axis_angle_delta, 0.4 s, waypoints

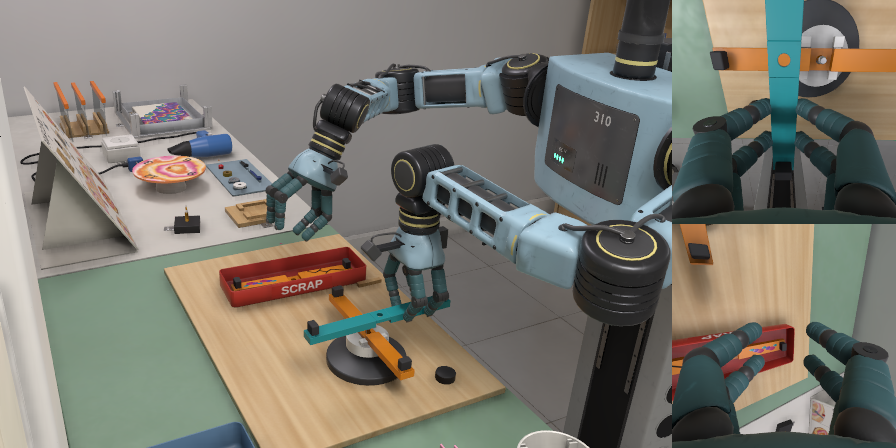R 555 -191 174, 50 16 -85, 86 6 51, 40, tips 19 -28 131, 19 28 131, -19 28 131, -19 -28 131. L 430 43 126, -1 1 -100, 10 -99 -1, 17, tips 19 16 130, 19 -17 130, -19 -17 130, -19 16 130. Base. Camera 868 852 697, -32 -84 -43, -94 35 2

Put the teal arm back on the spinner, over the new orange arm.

right position: 3.3 -7.6 2.3; rotation: 0.29 -0.96 0.00 16.7; gripper: 4.0; thumb: 0.0 0.0 0.0; index: 0.0 0.0 0.0; middle: 0.0 0.1 0.0; ring: 0.0 0.0 0.0
left position: 0.0 -4.5 -3.1; rotation: -0.89 -0.46 0.03 0.7; gripper: 0.2; thumb: 0.0 -2.9 -1.6; index: 0.0 4.7 -4.1; middle: 0.0 4.7 -4.0; ring: 0.0 -4.5 -3.6
base: 0.0 0.0 0.0
